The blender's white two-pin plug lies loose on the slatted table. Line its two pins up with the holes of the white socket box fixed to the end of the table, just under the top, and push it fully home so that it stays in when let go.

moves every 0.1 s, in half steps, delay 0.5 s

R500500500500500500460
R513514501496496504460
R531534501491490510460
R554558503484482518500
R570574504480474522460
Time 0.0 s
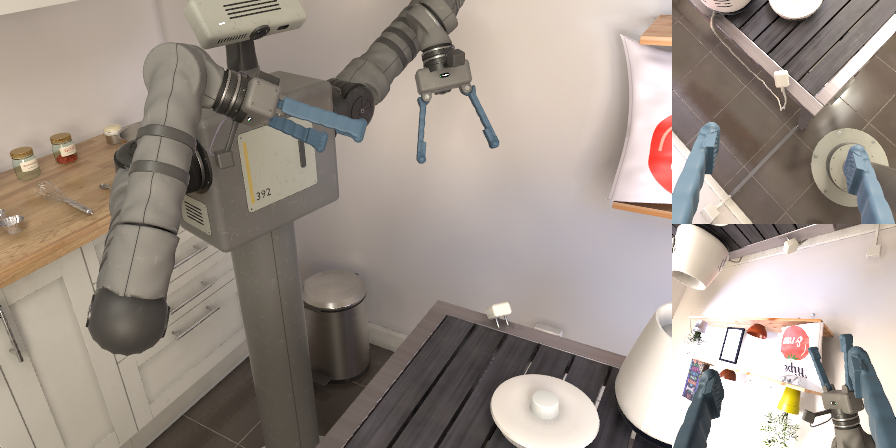C528 R501582471584550523455540580124e429613405 L554612518514590459401514496124e562554627

R577584505477470525460
R581590503476468527474e546504512
R582592504476466527500
R582592504479466527500
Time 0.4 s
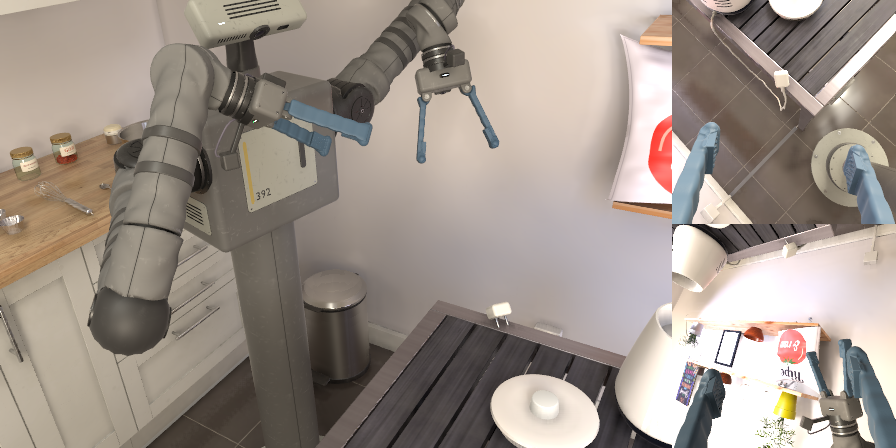C528 R506588472579556525448541575087e430614405 L554612518515590459401514496124e562554627

R582592504479464527500
R582592504480464525500
R582592504482462526500
R582590504483462525500
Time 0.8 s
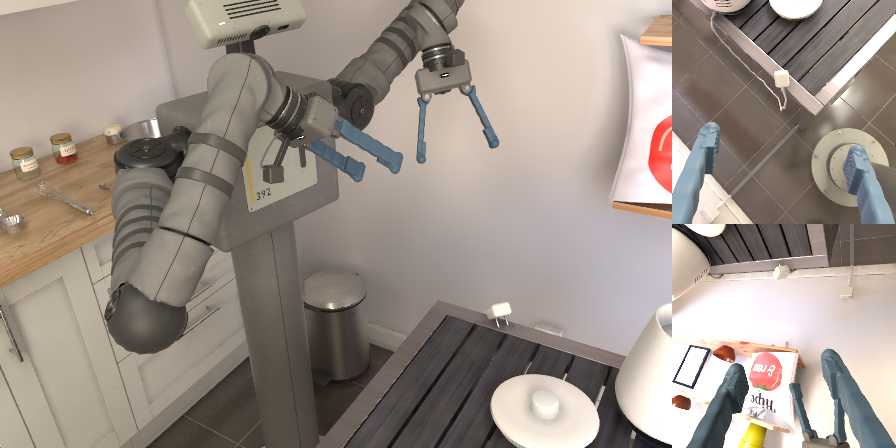C528 R517600472567568529432541561058e437614407 L554612518515590459401514496124e562554627

R582590502484462523500e577484534
R582588502487460523500e580484540
R581590503487460523500e586482545
R582590504489460525500
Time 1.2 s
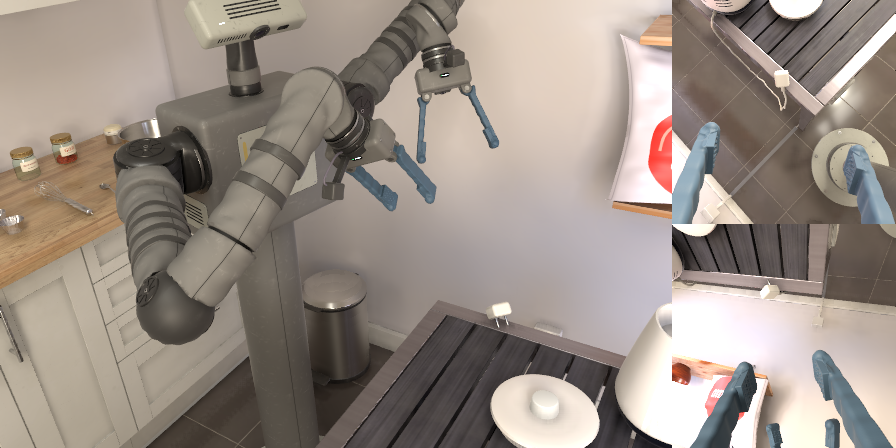C528 R532616473547582533414534538058e446613410 L554612518515590459401514496124e562554627

R582588504490460523500
R584588503493460523500
R582586502493458523500
R581588503495458523500
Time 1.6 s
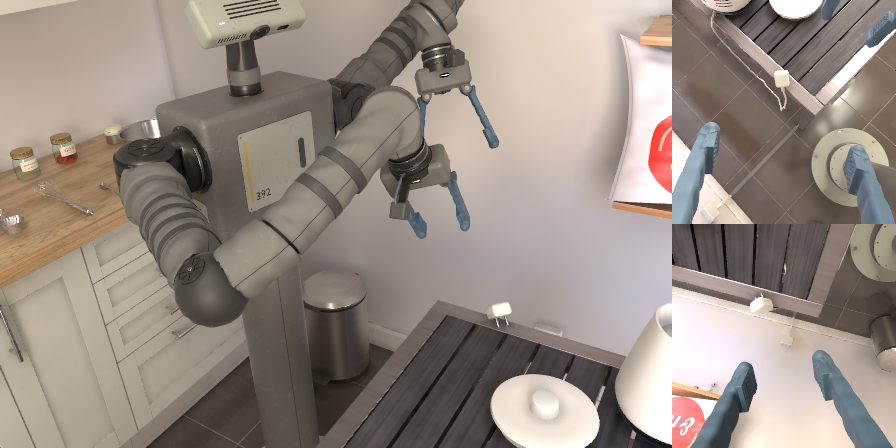C528 R543629473530589535405524519058e459610416 L554612518515590459401514496124e562554627

R575580503497462521500
R567568504498468517500
R547548502498478511500
R528526501497486506500
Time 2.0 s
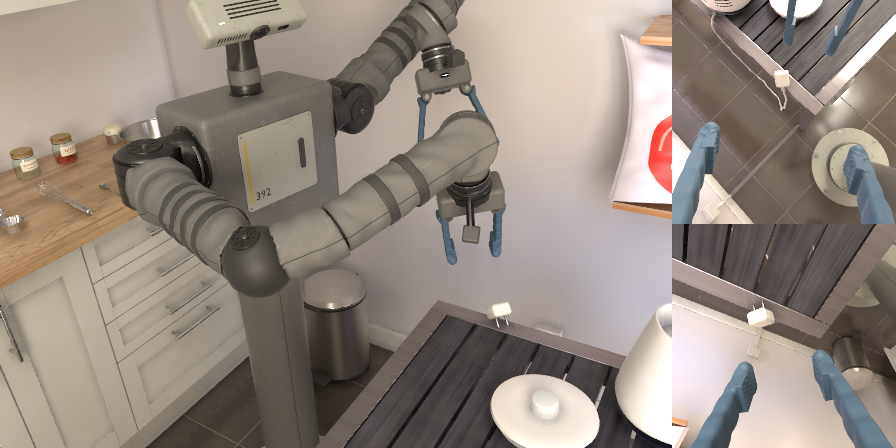C528 R556643474509593536401511496058e474605426 L554612518515590459401514496124e562554627

hold
R506502500
hold
hold
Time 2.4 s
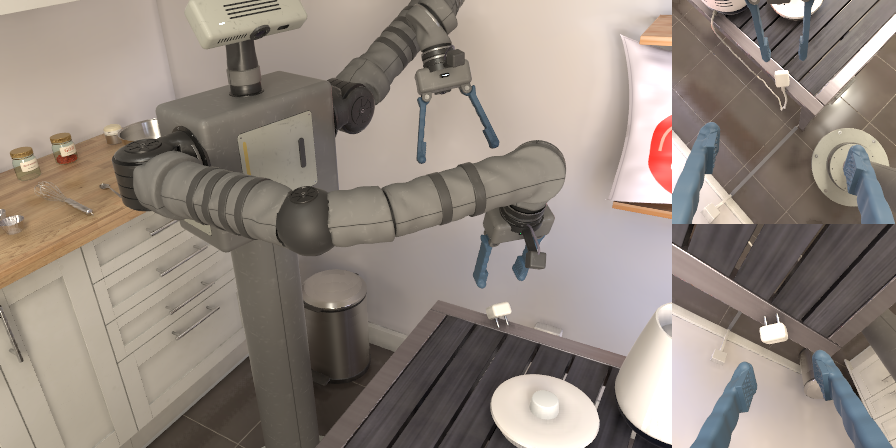C528 R568655474490593535403499476058e490601445 L554612518515590459401514496124e562554627

hold
R496524510497500497500
R493548520493500496500
R489576530491498495500
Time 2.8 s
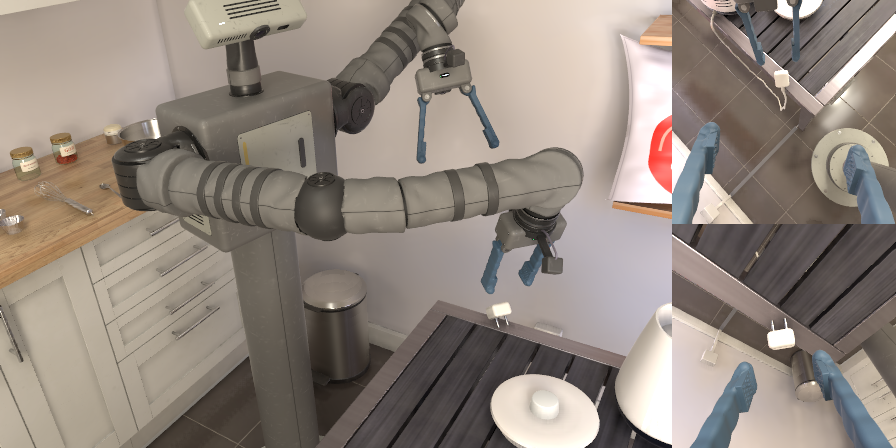C528 R569656474489593534404498474058e493600449 L554612518514590459401514496124e562554627

R489588536491498495500e488564486
R490582532
R493568523
R495544514
R498526509
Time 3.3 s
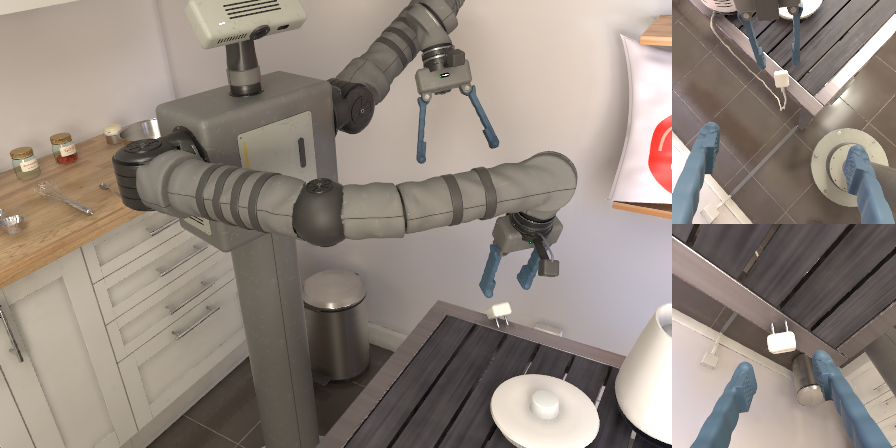C528 R568662477491594531404499473058e491604447 L554612518514590459401514496124e562554627

hold
hold
R500502500
R500500500500500500460
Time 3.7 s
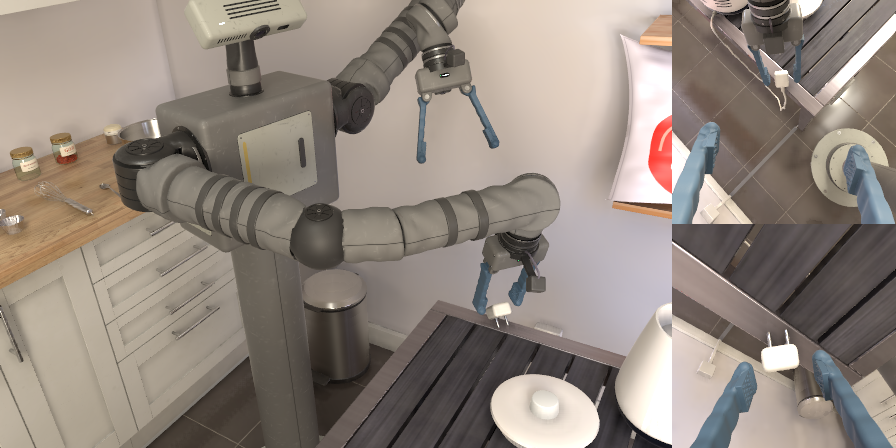C528 R567674481492595529404500473058e490612446 L554612518514590459401514496124e562554627

R500500500500500500460
R500500500500500500460
hold
R500500500500500500460
R500500500500500500465
hold
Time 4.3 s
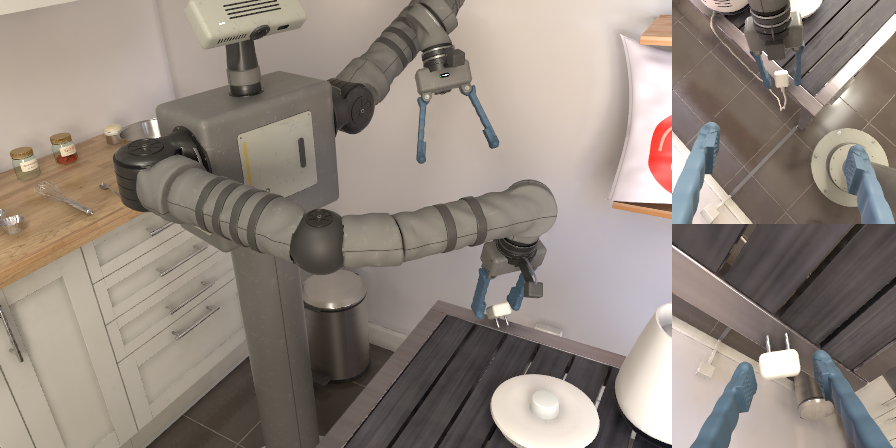C528 R566675482492595529404500473058e490613446 L554612518514590459401514496124e562554627

hold
hold
hold
R484474515497494497500
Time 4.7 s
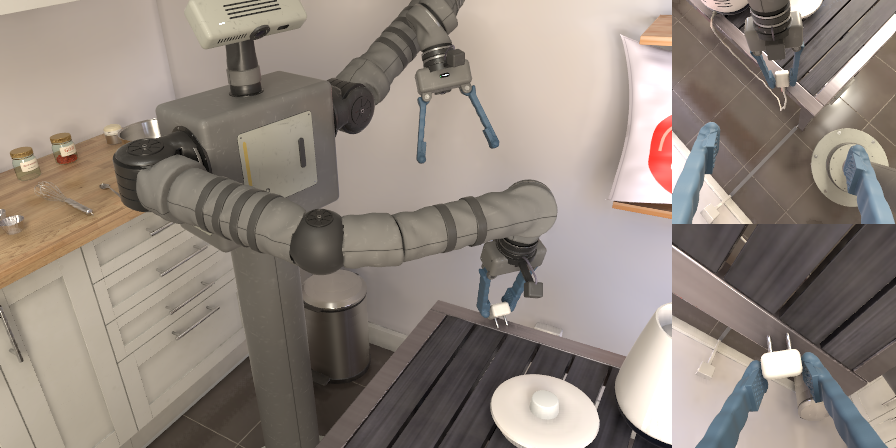C528 R566675482492595529404500473034e490613446 L554612518514590459401514496124e562554627

R465452530493488493500
R437446543488478486500
R412460547485468484500
R392482542482462481500e447498433
R380494534481458483500e444502436
R375504519478458483500
R373510501478458486500
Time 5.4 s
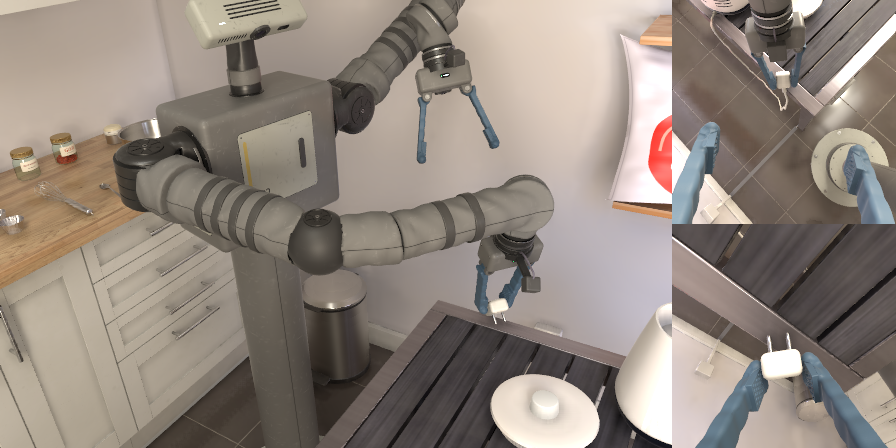C528 R564671484493596526405502469034e487611442 L554612518514590459401514496124e562554627

R372514484477458487500
R372518468475456489500
R378518459474456490500e431474445
R381518452474458490500e431474448
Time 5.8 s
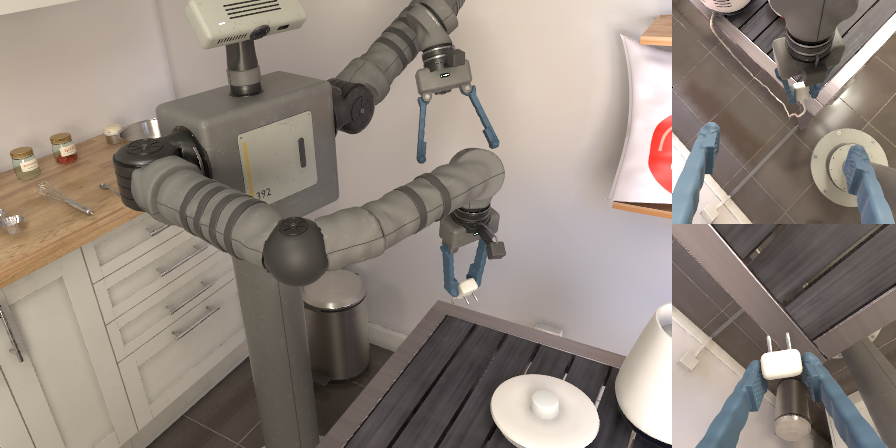C528 R547667491500599516413508451034e478611431 L554612518514590459401514496124e562555627

R396516454477462493500
R414512460480470495500
R445508474486480498500
R470504486
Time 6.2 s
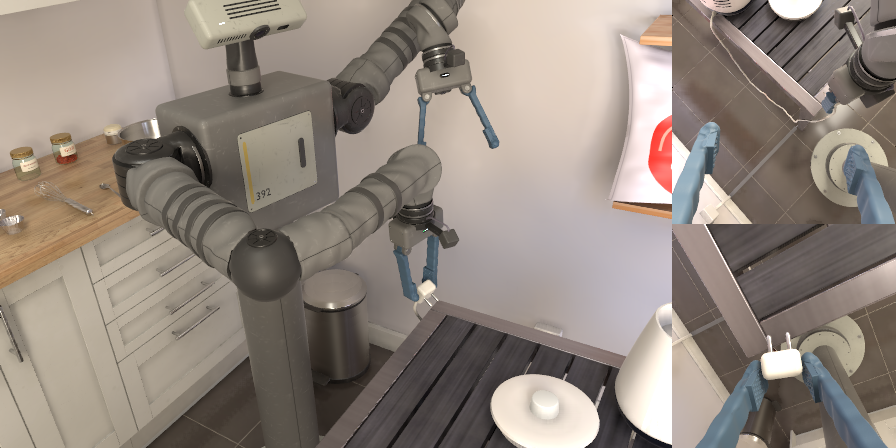C528 R527670488507600503428508431034e467608421 L554612518514590459401514496124e562555627

hold
hold
hold
hold
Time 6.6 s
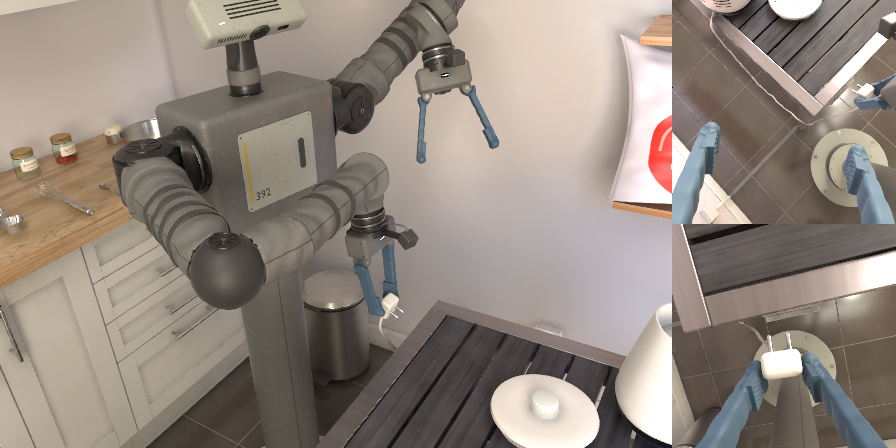C528 R511672482513599493444501417034e458604415 L554612518514590459401514496124e562555627

hold
hold
hold
hold
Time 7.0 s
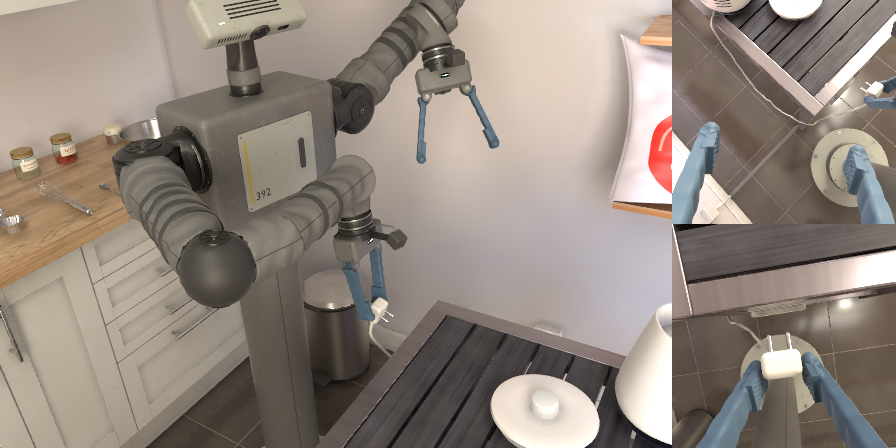C528 R509672481513599491446499416034e458603415 L554612518514590459401514496124e562554627

hold
R500532500495500493500
R503568500489500485500
R501606501483500477500
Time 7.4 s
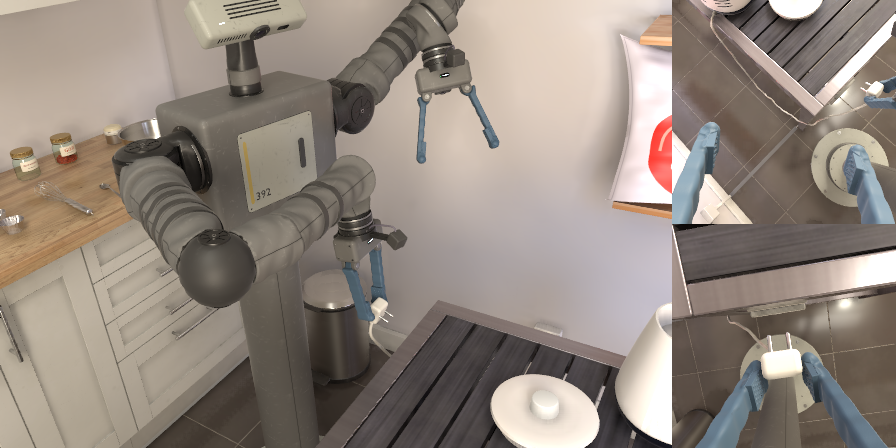C528 R509672480513599491446499416034e458603415 L554612518514590459401514496124e562554627

R503624500482498473500e524548519
R501626501481498470500e537528525
R503622503483498471500e573474547
R506604500485500475500e603422574
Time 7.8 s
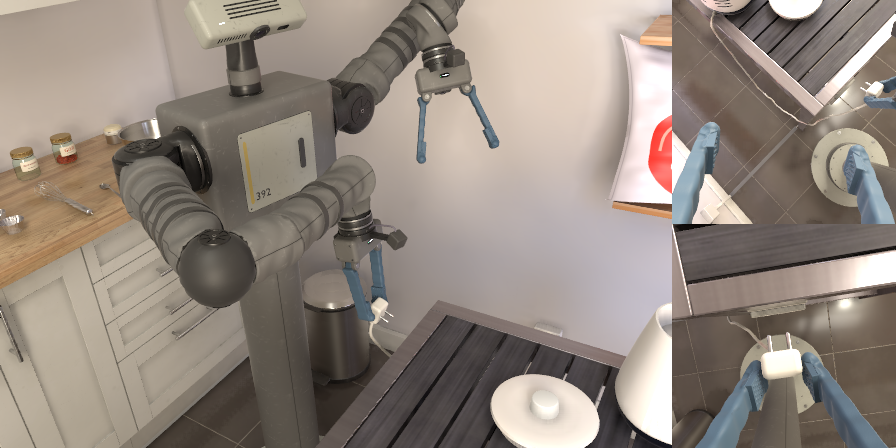C528 R509676480515598489446499416034e458605415 L554612518514590459401514496124e562554627

R512584492489500482500e617394595
R516556485494500489500e588410582
R516532482e545450546
R515512484e512482514
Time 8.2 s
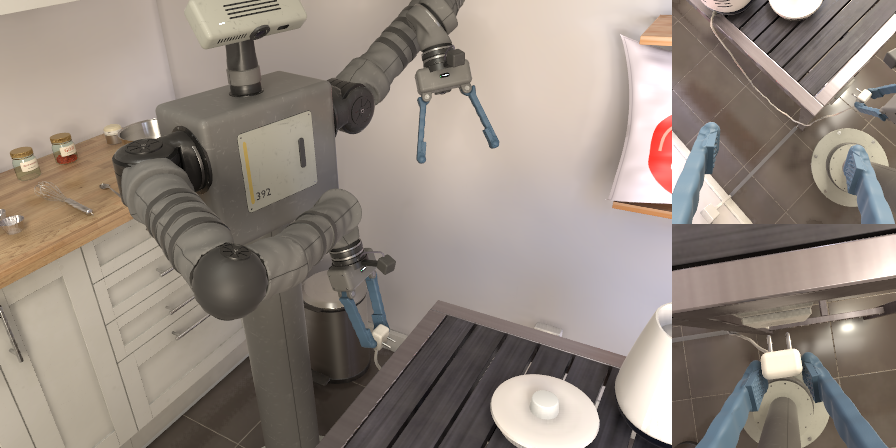C528 R510696480530593479446499416034e464610419 L554612518515590459401514496124e562554627

R515504487
R515500489
R517500491
R517500491
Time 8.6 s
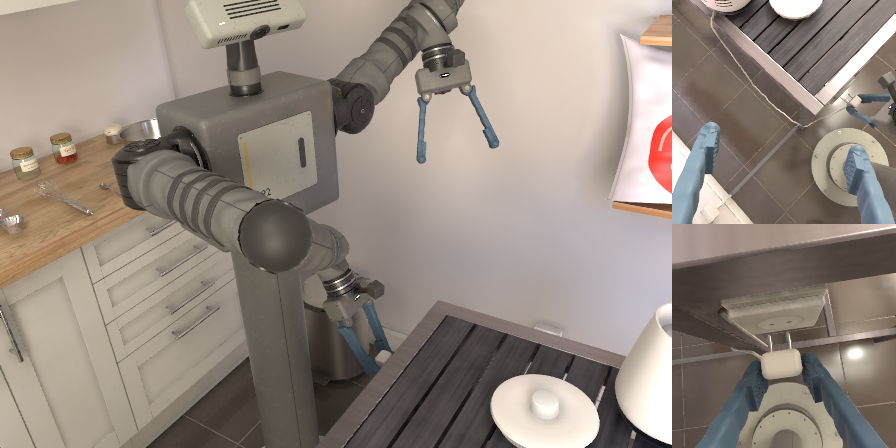C528 R512707479538589475446499416034e479596432 L554612518515590459401514496124e562554627

hold
hold
hold
R506502497
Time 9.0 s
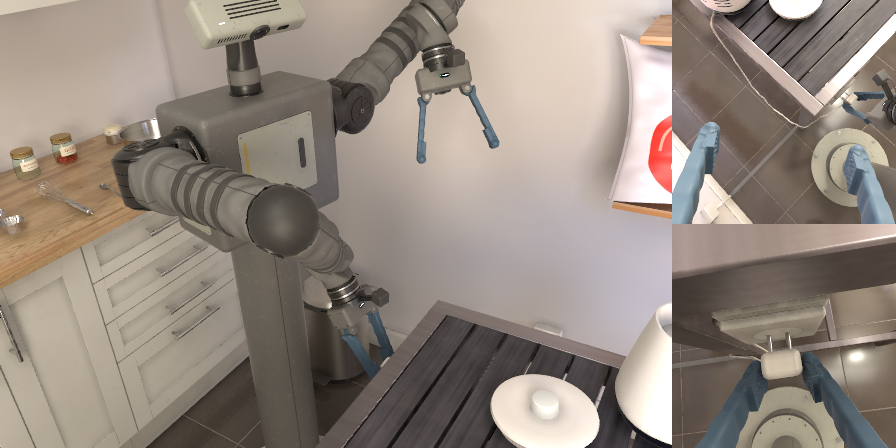C528 R514708478538589475446499416034e479596431 L554612518514590459401514496124e562554627

hold
R510502495
R515502489
R522504485
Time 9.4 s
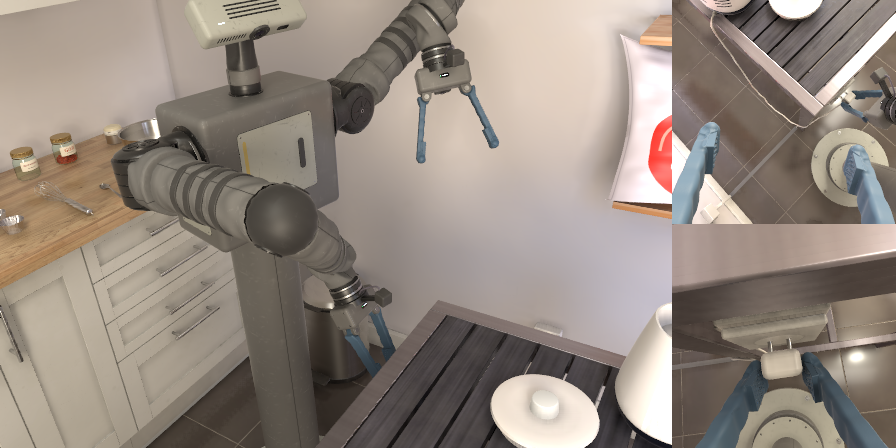C528 R515708477538589475446499416034e479595431 L554612518514590459401514496124e562554627

R525504485
R525504485
R527504482
R527504482
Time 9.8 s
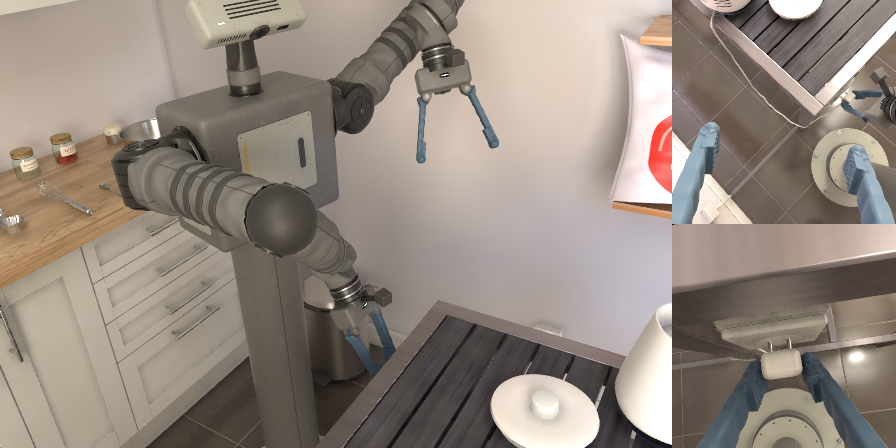C528 R515708477538589475446499416034e478595431 L554612518514590459401514496124e562554627

hold
R521504486
hold
hold
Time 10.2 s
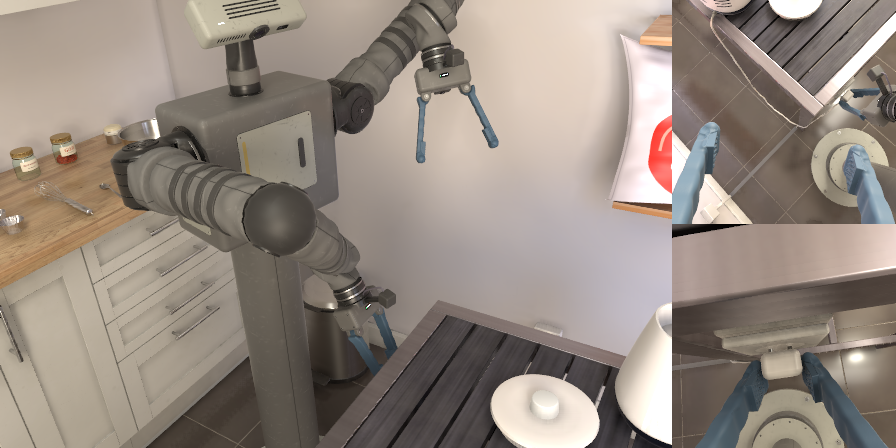C528 R517708476537589475446499416034e478595430 L554612518515590459401514496124e562554627

R512502492
R504500496500500500500
R500500500
R496500502
R494500503
hold
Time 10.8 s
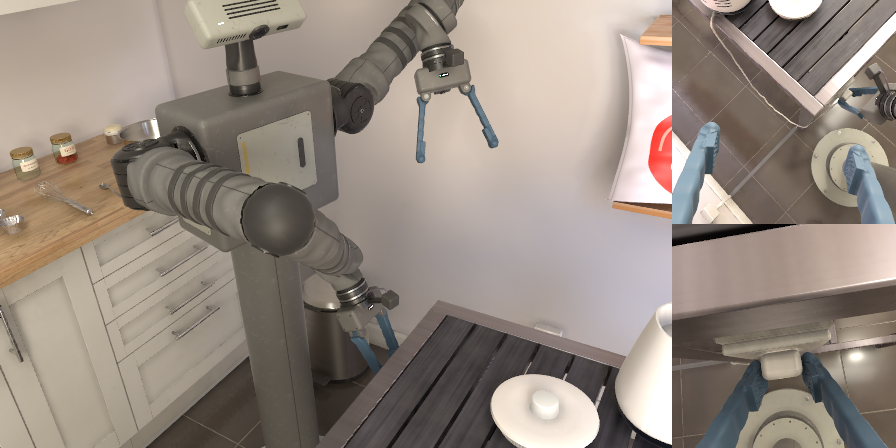C528 R517708475537589475446499416034e478595430 L554612518515590459401514496124e562554627

hold
hold
R494500503500500500529
hold
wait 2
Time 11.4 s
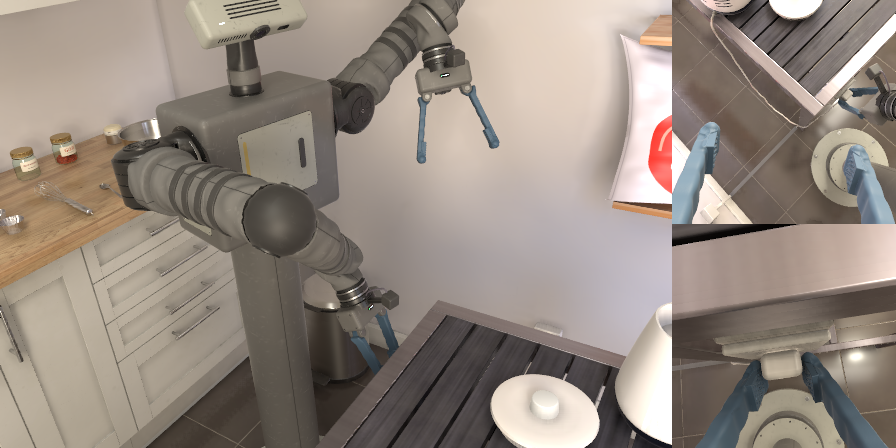C528 R517708475537589475446499416034e478595430 L554612518514590459401514496124e562554627

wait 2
R497490503
R490474508
R478454515
R466438523
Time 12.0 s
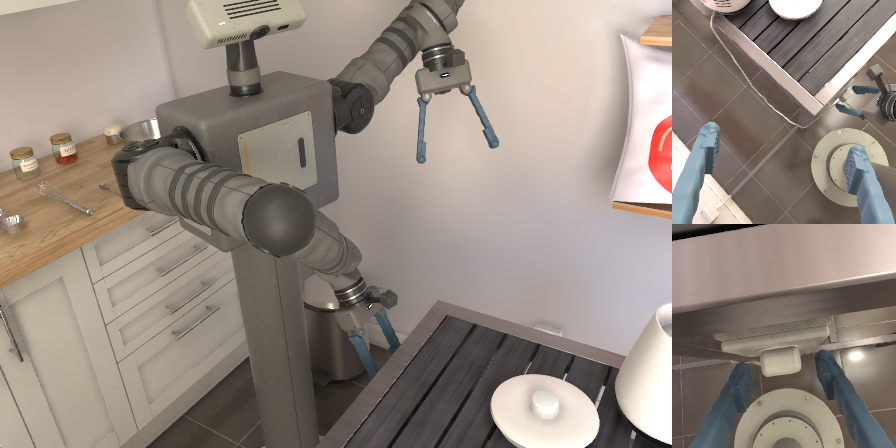C528 R517708476537589475446499416063e478595430 L554612518514590459401514496124e562554627

R452436532
R441444538
R436456541
R440466540
R451476531
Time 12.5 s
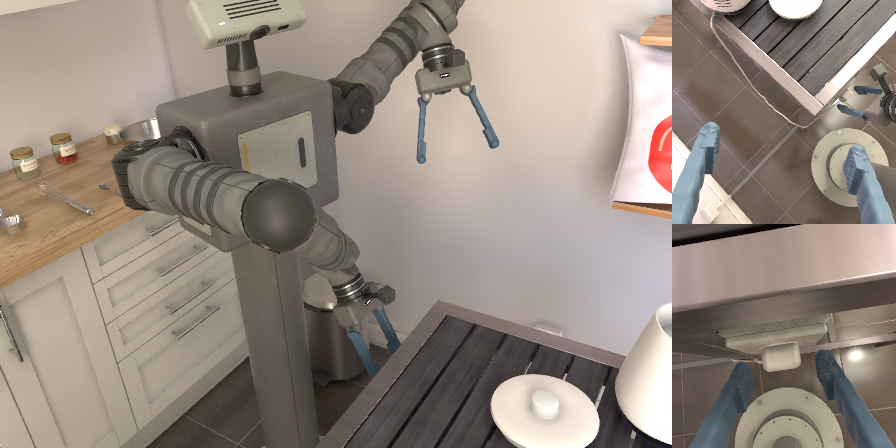C528 R514702478537589475446499416063e478591431 L554612518514590459401514496124e562554627

hold
R486494509
hold
hold
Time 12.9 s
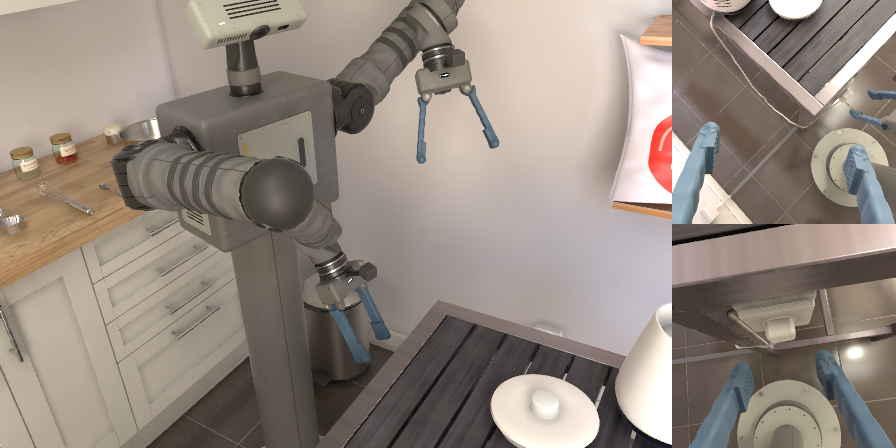C528 R506694483537589475446499416063e479585434 L554612518514590459401514496124e562554627

hold
hold
hold
hold
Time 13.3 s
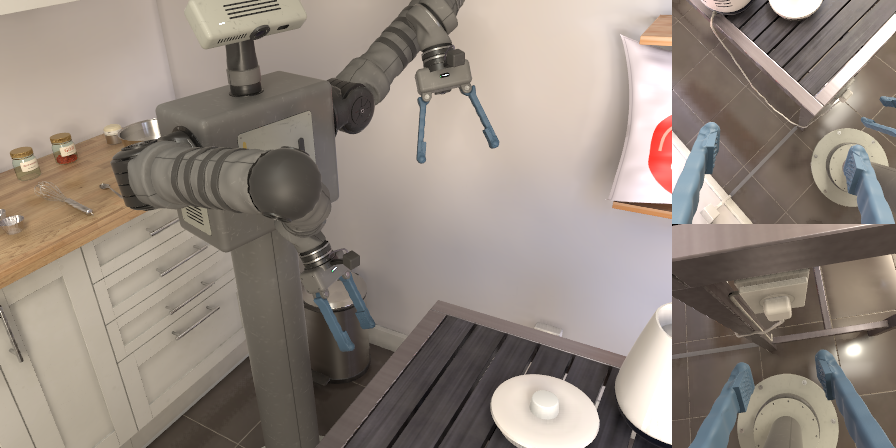C528 R501692486537589475446499416063e481584435 L554612518514590459401514496124e562554627

hold
hold
hold
hold
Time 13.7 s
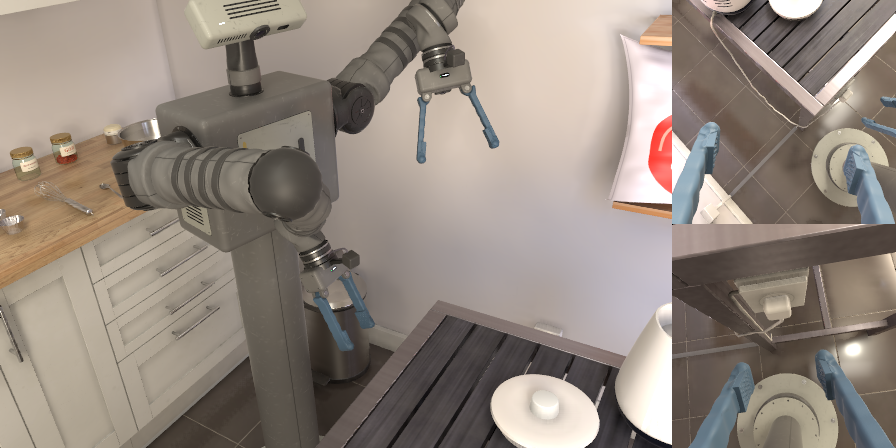C528 R501692486537589475446499416063e481584436 L554612518514590459401514496124e562554627

hold
hold
hold
hold
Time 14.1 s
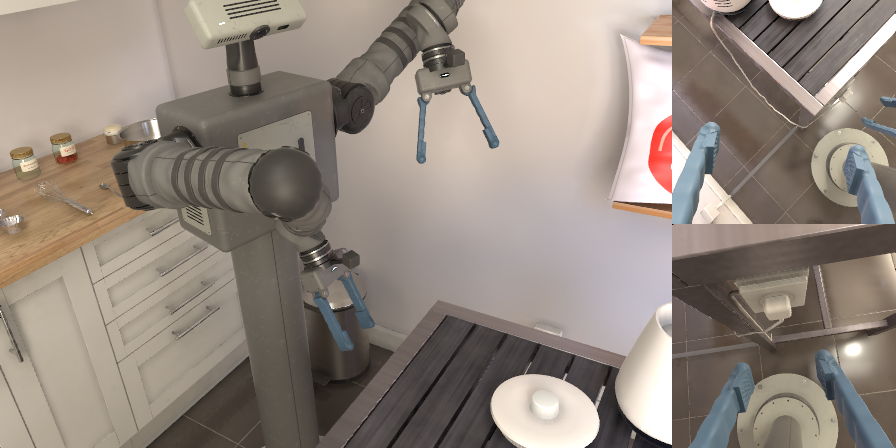C528 R501692486537589475446499416063e481584436 L554612518514590459401514496124e562554627

done
